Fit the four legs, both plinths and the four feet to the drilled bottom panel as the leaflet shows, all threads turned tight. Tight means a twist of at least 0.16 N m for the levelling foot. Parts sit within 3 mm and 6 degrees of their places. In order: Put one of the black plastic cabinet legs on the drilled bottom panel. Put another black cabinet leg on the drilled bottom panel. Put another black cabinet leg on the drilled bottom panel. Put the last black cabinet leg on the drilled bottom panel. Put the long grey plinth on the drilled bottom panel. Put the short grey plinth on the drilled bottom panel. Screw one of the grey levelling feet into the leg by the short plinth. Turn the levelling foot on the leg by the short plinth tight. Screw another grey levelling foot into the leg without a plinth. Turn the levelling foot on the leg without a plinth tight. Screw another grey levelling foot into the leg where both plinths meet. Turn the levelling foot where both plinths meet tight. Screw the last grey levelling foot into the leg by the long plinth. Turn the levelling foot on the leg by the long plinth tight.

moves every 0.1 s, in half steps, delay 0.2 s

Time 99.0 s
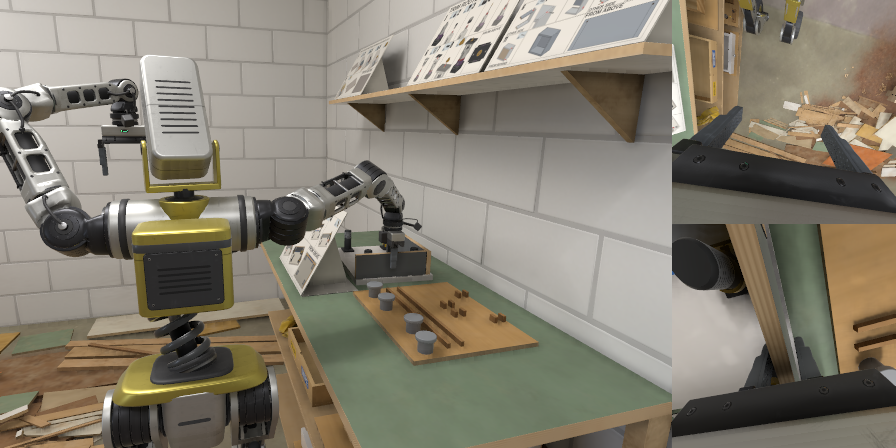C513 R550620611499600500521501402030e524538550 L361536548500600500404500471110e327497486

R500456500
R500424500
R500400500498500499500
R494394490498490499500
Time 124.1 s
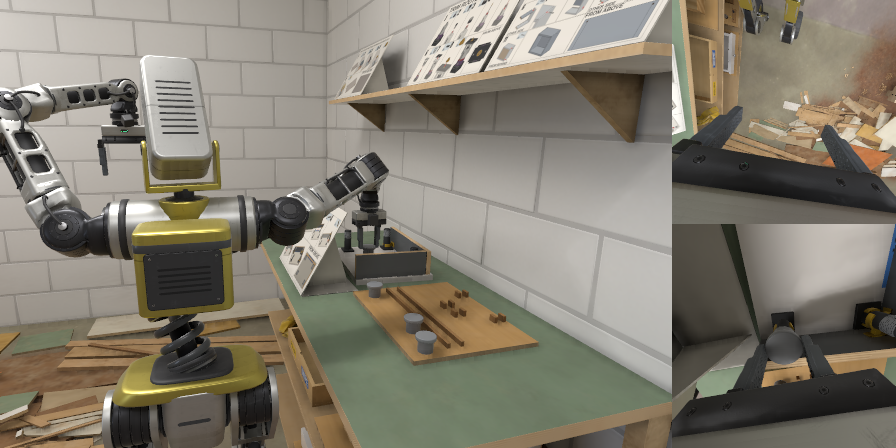C513 R530605616501600500597499523049e524531547 L360536548500600500404500471110e327497486

R500502500502606501500
R500502500502606501500
R499502502500606500500
R499502502500606500500
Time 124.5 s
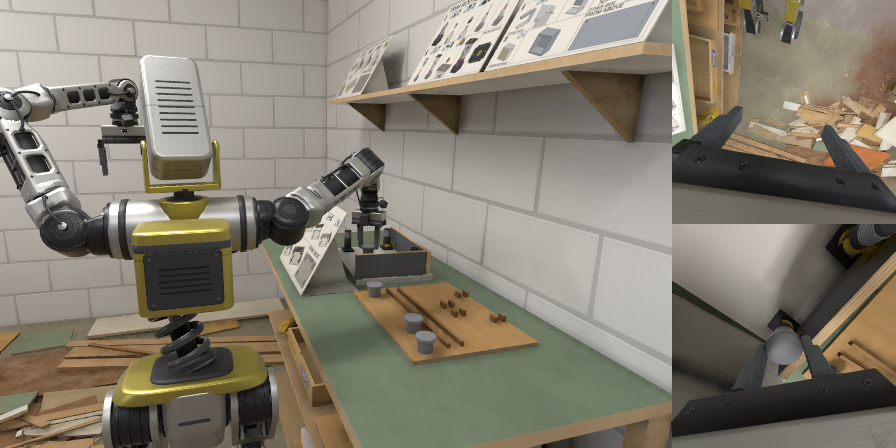C513 R530606616500600500578500437049e520528548 L360536548500600500404500471110e327497486

R499502502502604501500
R499502502503604499500e492490503
R499502502503606499500
R499502502502606501500
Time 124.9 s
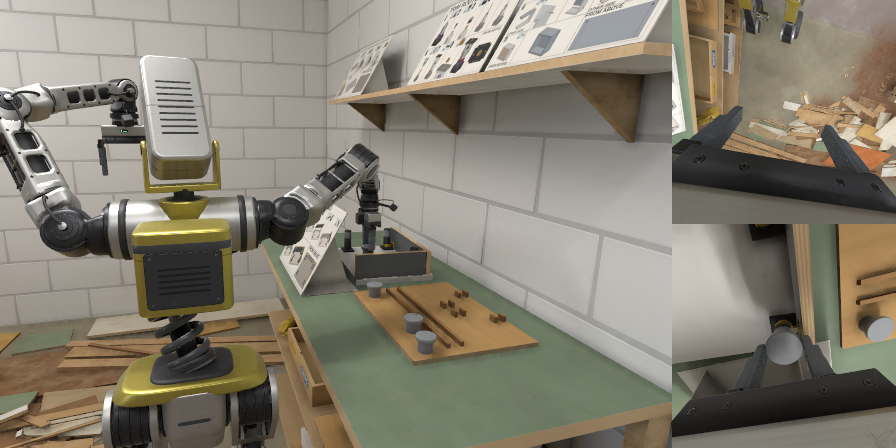C513 R530606616500600499518499402049e518526550 L360536548500600500404500471110e327497486

R499504502502606501500
R499504502501606498500
R501504503501604498500
R501504503500604500500
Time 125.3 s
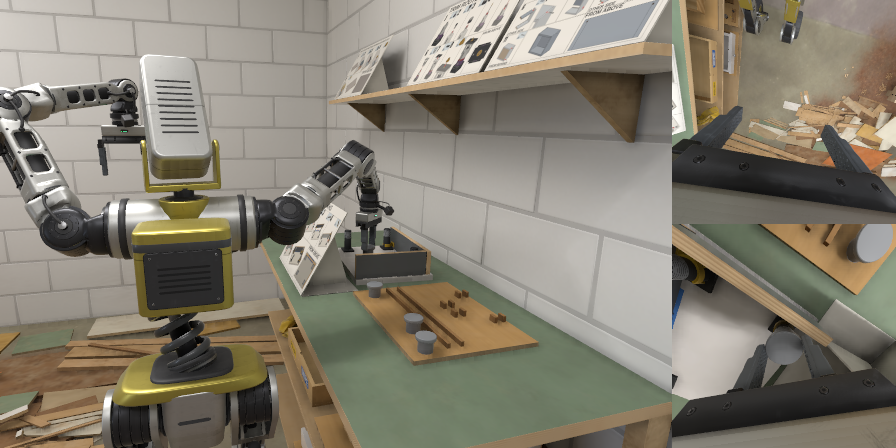C513 R530606616500600500442500419049e514524551 L360536548500600500404500471110e327497486

R502504501500606500500
R500504500501598498500
R500504500501560498500
R502504501501522498500
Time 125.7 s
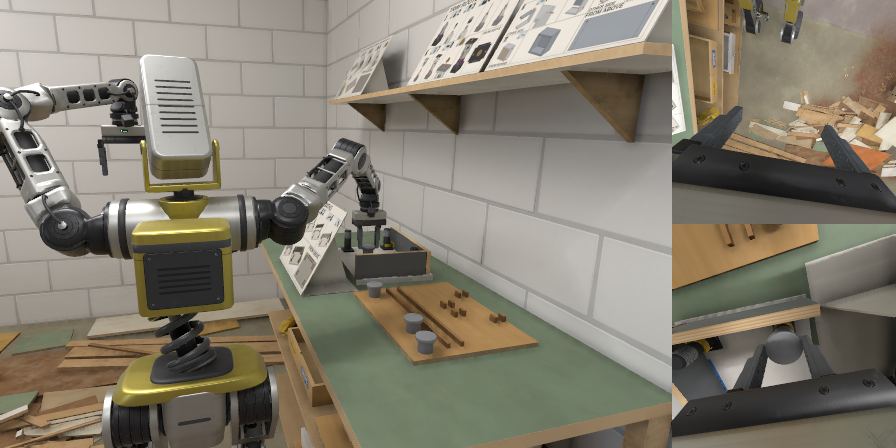C513 R530606616499600499401499486049e509522554 L360536548500600500404500471110e327497486

hold
hold
R502504501500498500510
hold
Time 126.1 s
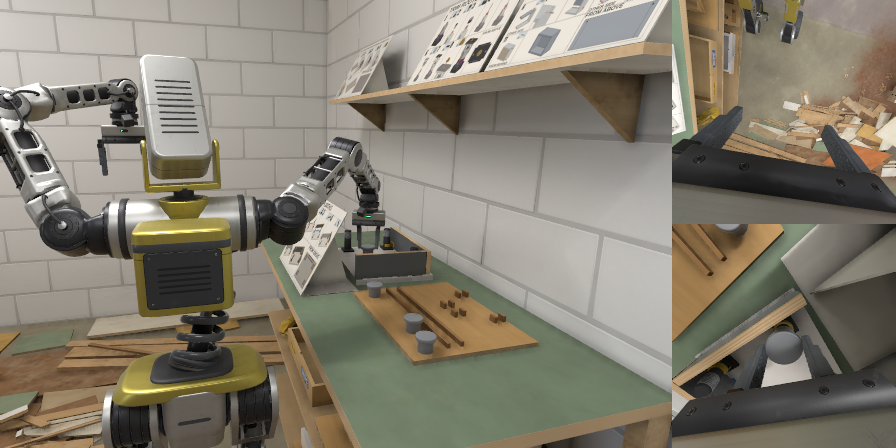C513 R530606616500600500401500514049e507521554 L360536548500600500404500471110e327497486

hold
hold
R500498500501492498500
R500498500500456500500
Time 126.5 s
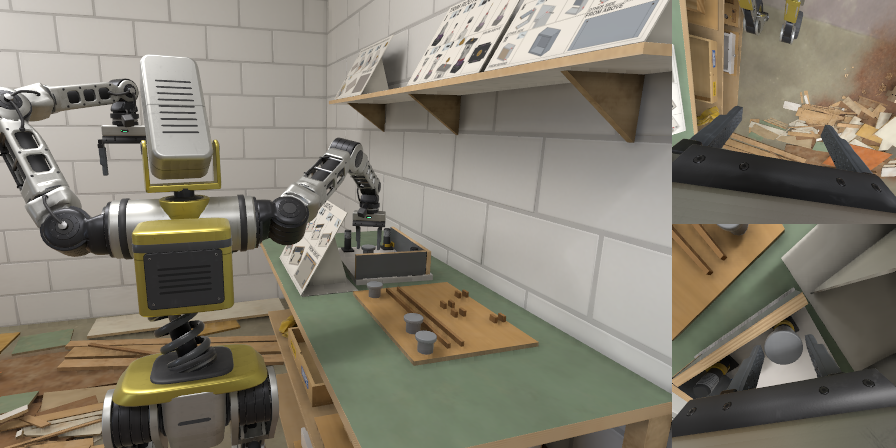C513 R530606616500600500401500513059e508522555 L361536548500600500404500471110e327497486

R500500500500416500500
R500500500500398500500
R500500500498394499500
R500500500498394499500
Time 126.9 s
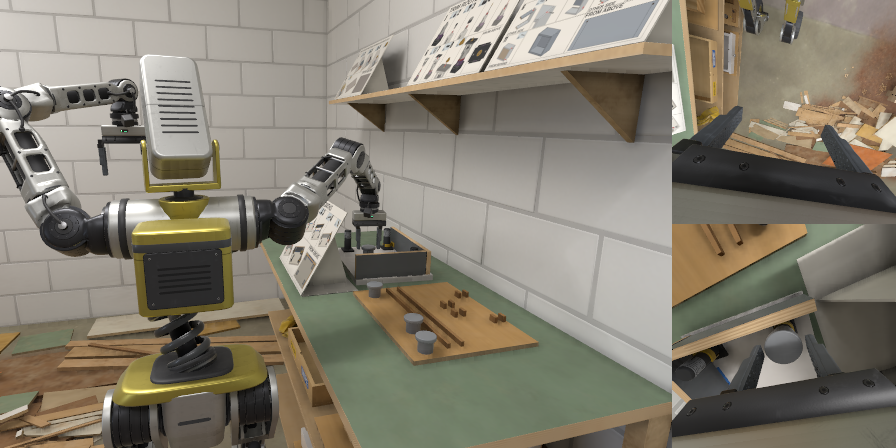C513 R530606616500600500402500480059e510522553 L360536548500600500404500471110e327497486

R500500500500394500500
R500500500500394500500
R500500500500396500500
R500500500500396500500
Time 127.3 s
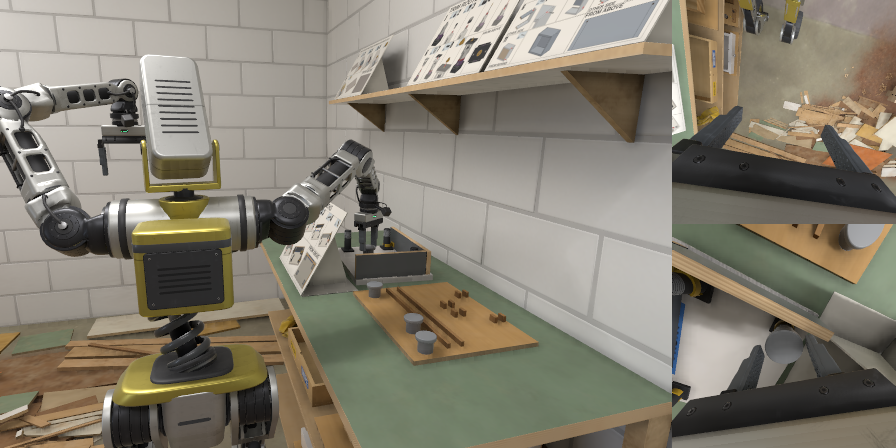C513 R530606616500600500447500415059e514524551 L360536548500600500404500471110e327497486

R500500500500394500500
R500500500500394500500
R500500500498396499500
R500500500498396499500
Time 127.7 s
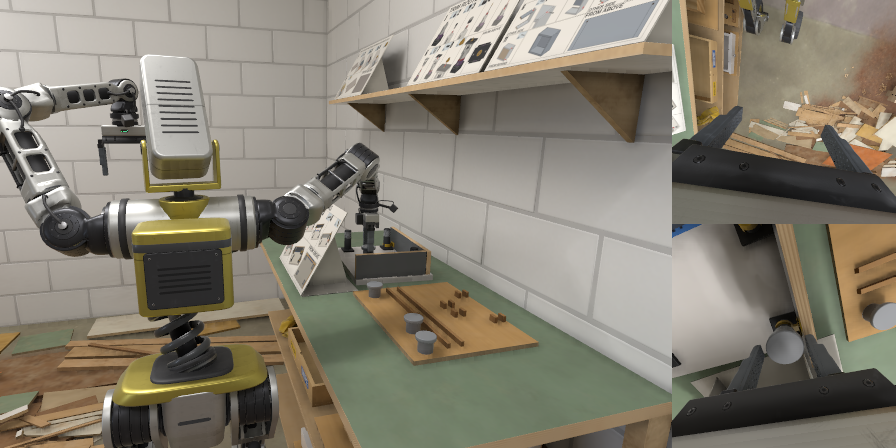C513 R530606616501600500525500403059e519526549 L360536548500600500404500471110e327497486

R500500500500394500500
R500500500499394502500
R500500500500396500500
R500502500500396500500
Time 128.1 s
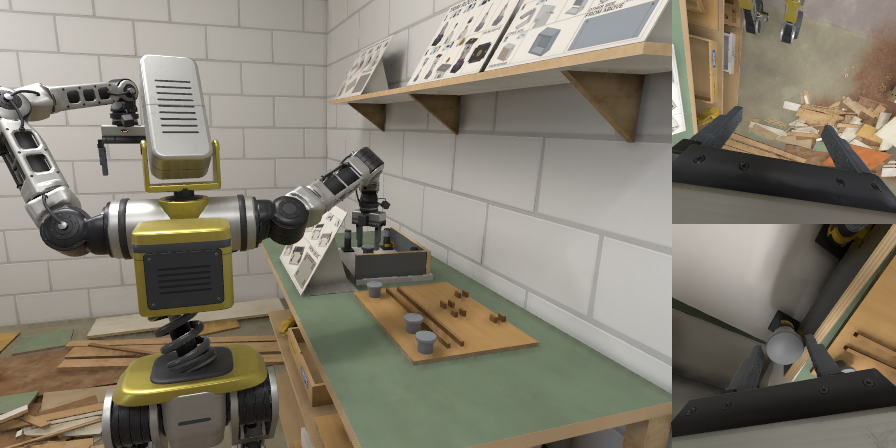C513 R530606616501600500592499460059e522530548 L360536548500600500404500471110e327497486

R500500500500394500500
R500500500500394500500
R500500500498402499495
R500500500498440499500
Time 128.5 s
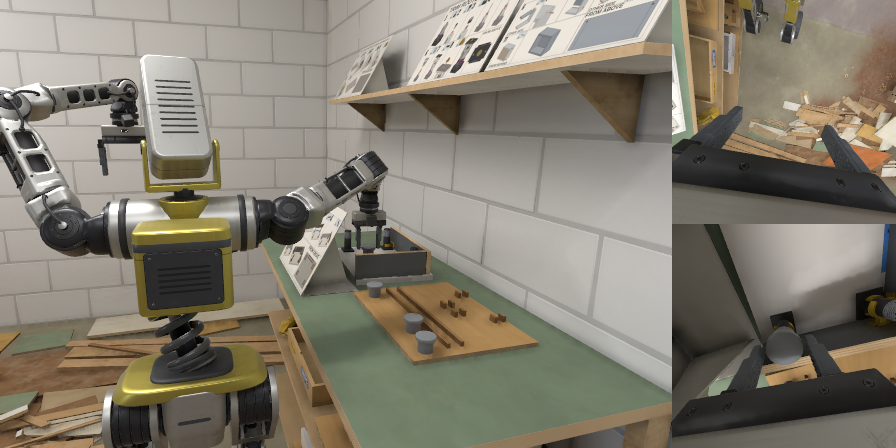C513 R530606616501600501592499538059e525532547 L360536548500600500404500471110e327497486

R500500500499480502495
hold
R500500500500500500495
hold
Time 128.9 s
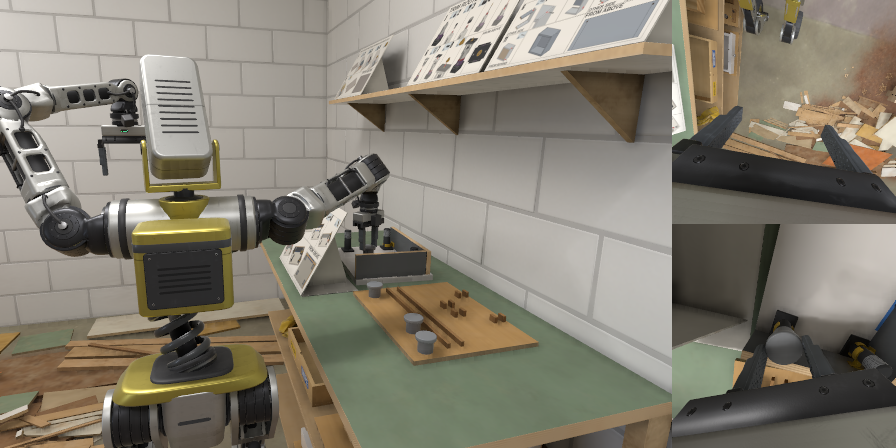C513 R530606616500600500572500569049e525533547 L360536548500600500404500471110e327497486

R500500500500508500495
R500500500500546500500e501502498
R500500500500586500500
R500502500502602501500
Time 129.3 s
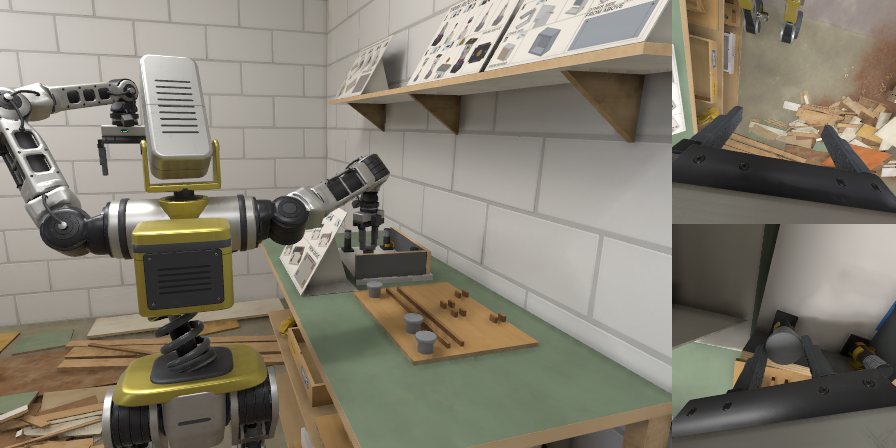C513 R530606616501600500574500568049e525533547 L360536548500600500404500471110e327497486

R500502500502604501500
R500502500500606500500
R500502500500606500500
R500502500500606500500
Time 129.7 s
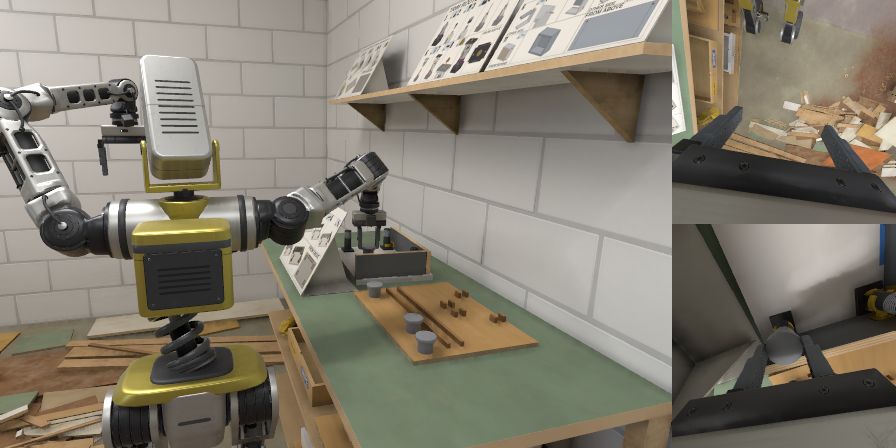C513 R530606616501600500600499493049e523530548 L360536548500600500404500471110e327497486

R500502500502606501500
R497502501502604501500
R497502501500604500500
R499502502500606500500
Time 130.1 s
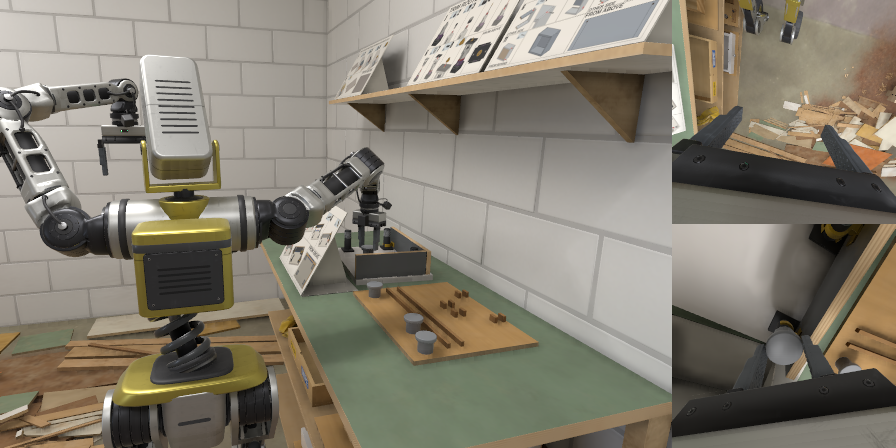C513 R530606616500600500563500423049e520528549 L360536548500600500404500471110e327497486

R499502502502606501500
R499502502503606499500
R499502502503606499500
R501502503502604501500
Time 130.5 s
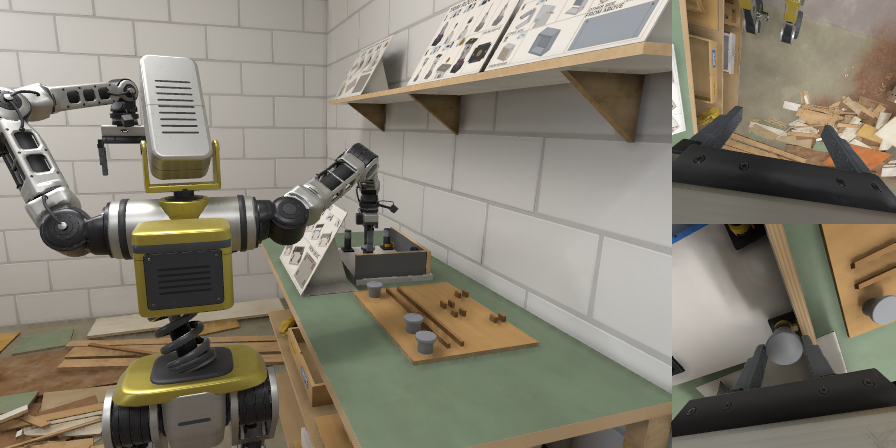C513 R530606616500600499498499400049e517526550 L360536548500600500404500471110e327497486

R501502503502604501500e486494506
R501504503501606498500
R499504502501606498500
R501504503501606498500
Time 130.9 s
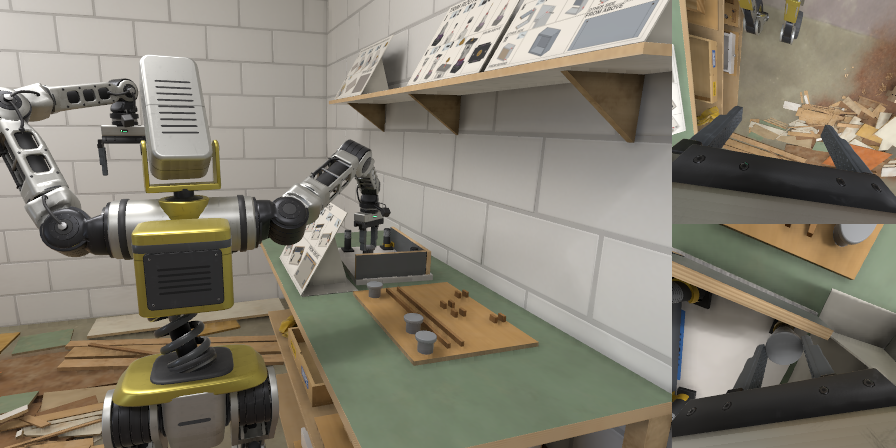C513 R530606616500600500427500432049e513523552 L360536548500600500404500471110e327497486

R501504503501598498500
R502504501501560498500
R502504501501520498500
hold
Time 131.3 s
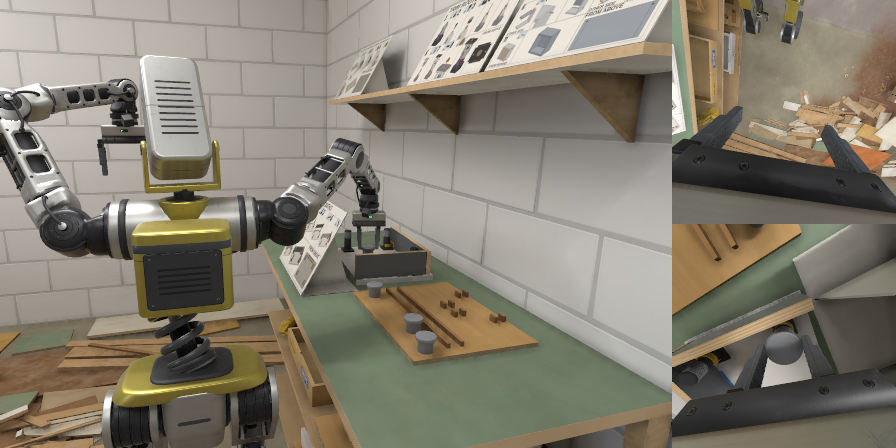C513 R530606616500600500400500510049e507522555 L360536548500600500404500471110e327497486

hold
R502504501500498500510
hold
hold
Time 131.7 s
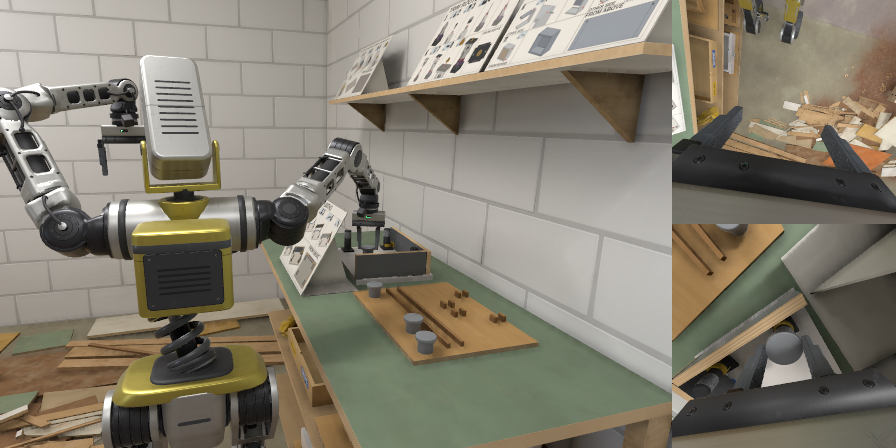C513 R530606616500600500401500514049e507522555 L360536548500600500404500471110e327497486

R500498500501500498500
R500498500501476498500
R500500500500432500500
R500500500500404500500
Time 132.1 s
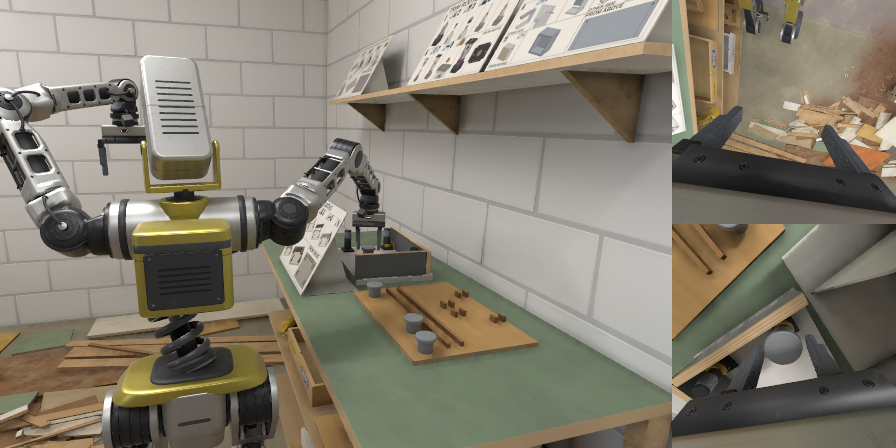C513 R530607616500600500401500513059e507522555 L360536548500600500404500471110e327497486

R500500500500396500500
R500500500498394499500
R500500500500394500500
R500500500500396500500
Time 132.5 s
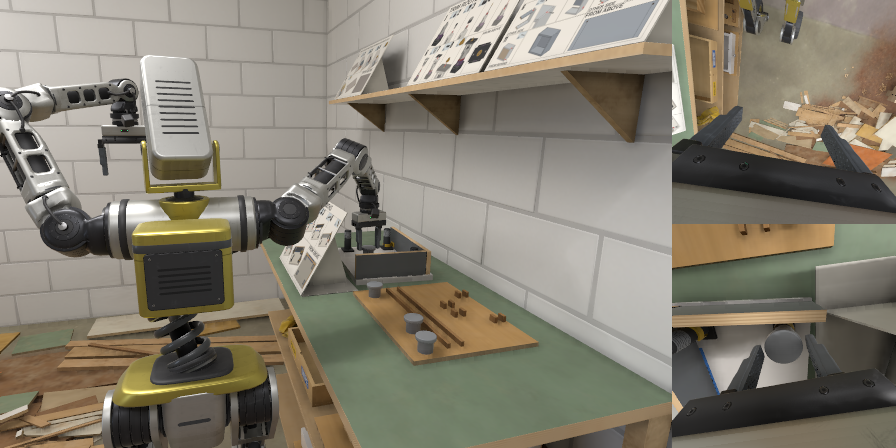C513 R530607616500600500413501451059e512523553 L361536548500600500404500471110e327497486

R500500500500396500500
R500500500500394500500
R500500500498394499500
R500500500498396499500
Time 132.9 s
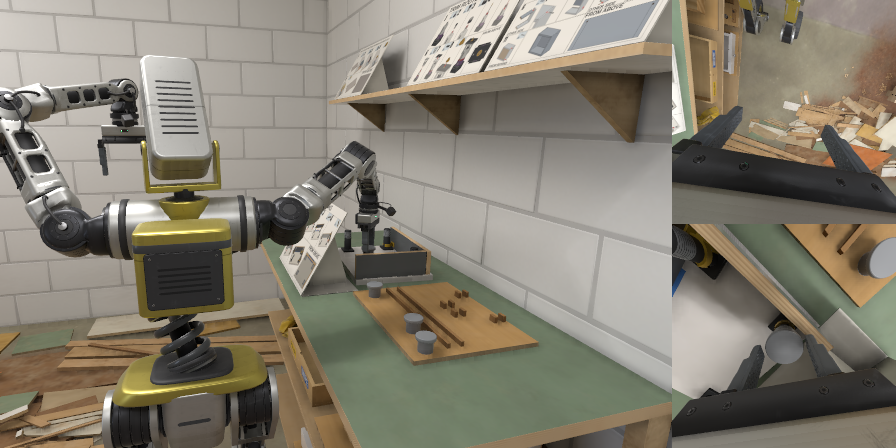C513 R530607616500600501484501401059e517526550 L360536548500600500404500471110e327497486

R501500498500396500500
R500500500500394500500
R500500500500394500500
R500500500500396500500
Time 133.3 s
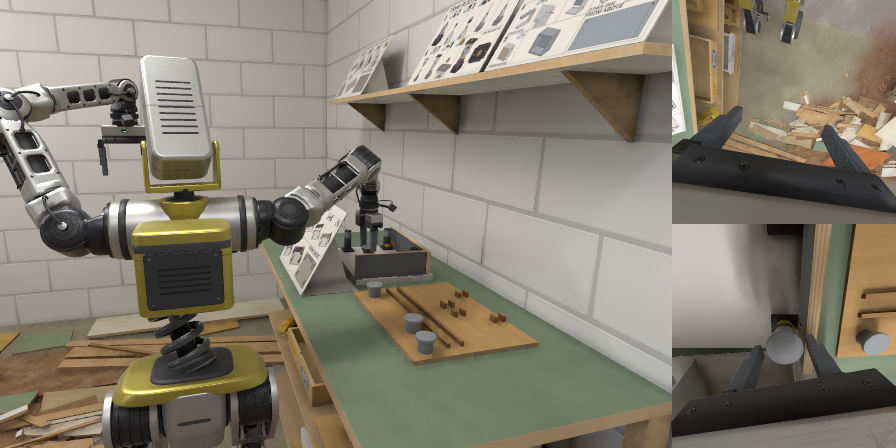C513 R530607616500600500552500415059e520528549 L360536548500600500404500471110e327497486

R500500500500396500500
R500500500500394500500
R500500500500394500500
R500500500500396500500
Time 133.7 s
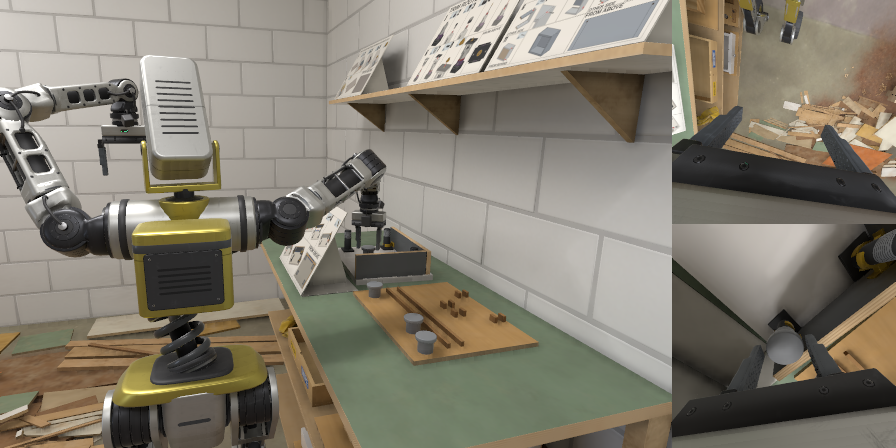C513 R530606616500600500599500489059e523531547 L360536548500600500404500471110e327497486

R500502500498396499500
R500502500500418500496
R500500500500460500500
R500498500500490500496
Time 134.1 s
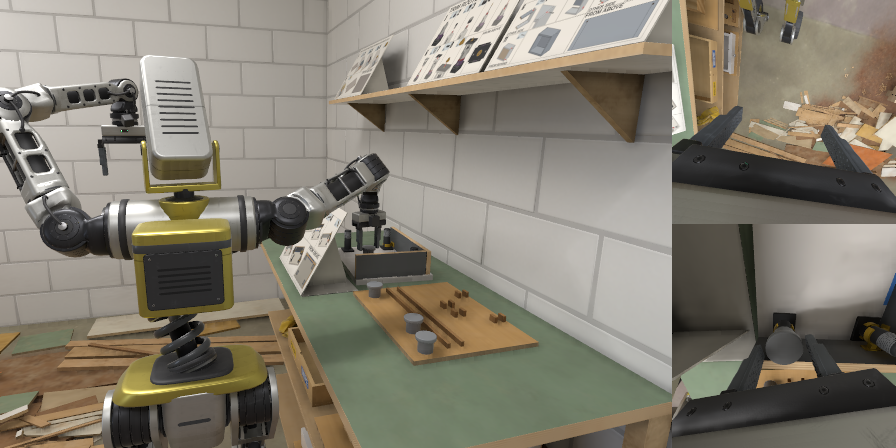C513 R530607616500600500579500562057e525533547 L360536548500600500404500471110e327497486

hold
R500500500500502500496
hold
R500500500500500500496
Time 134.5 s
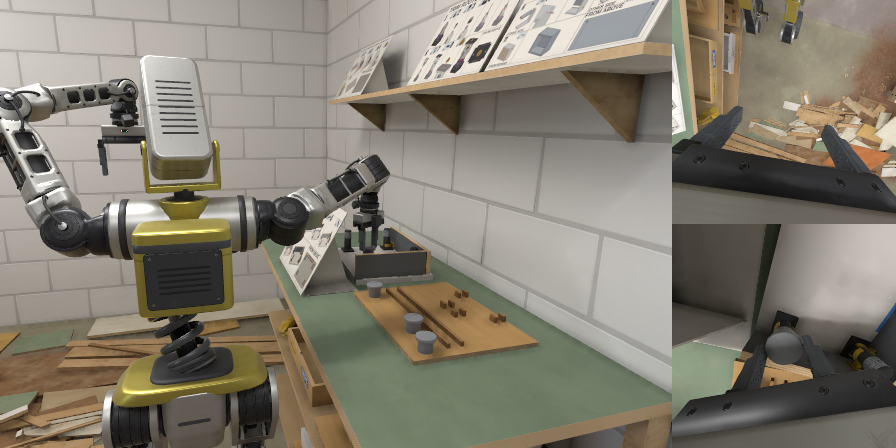C513 R530606616500600500572500570051e525533547 L360536548500600500404500471110e327497486

hold
R500500500500524500496
R500500500500568500500e500500500
R500500500500596500500
R500502500500604500500
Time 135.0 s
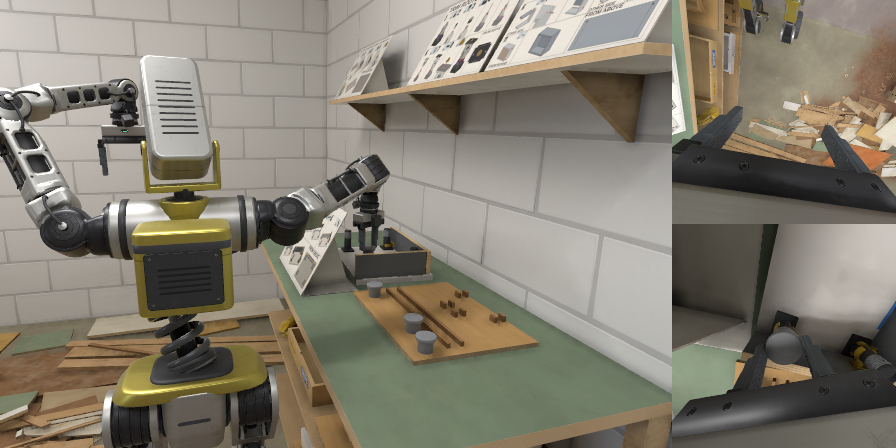C513 R530606616500600500581500558049e525533547 L360536548500600500404500471110e327497486

R500502500500606500500
R500502500500606500500
R500502500502606501500
R500502500502606501500
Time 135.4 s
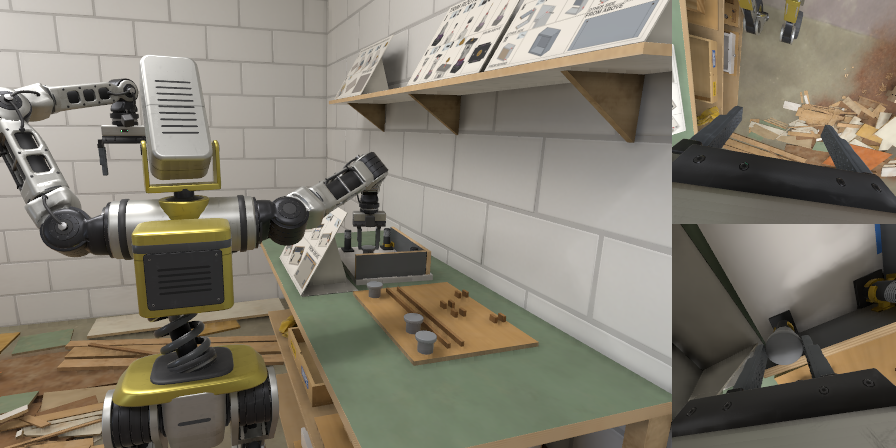C513 R530607616500600500600500493049e523531547 L360536548500600500404500471110e327497486

R498502499500606500500
R497502501500604500500
R497502501502604501500
R499502502502606501500
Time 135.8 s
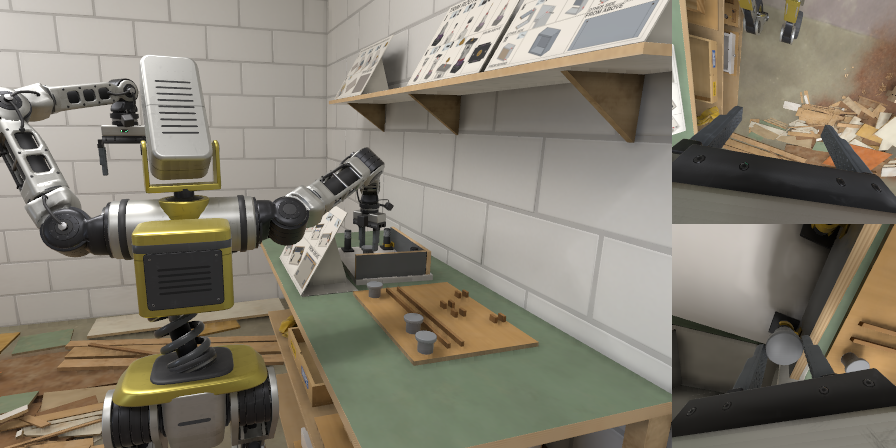C513 R530607616501600500563500423049e521528548 L361536548500600500404500471110e327497486

R499502502502606501500
R499502502502606501500
R499502502502606501500
R499502502502604501500
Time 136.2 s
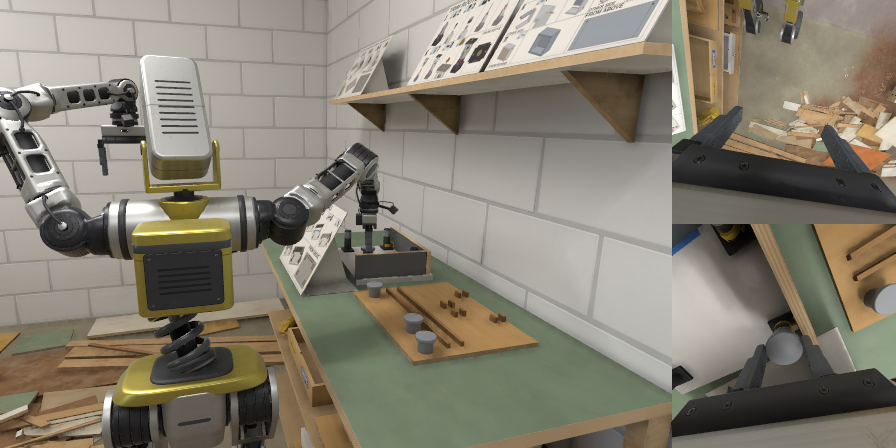C513 R530607616501600500478500402049e516525551 L360536548500600500404500471110e327497486

R501502503500604500500e485494508
R501502503500606500500
R499502502500608500500
R500502500500610500500
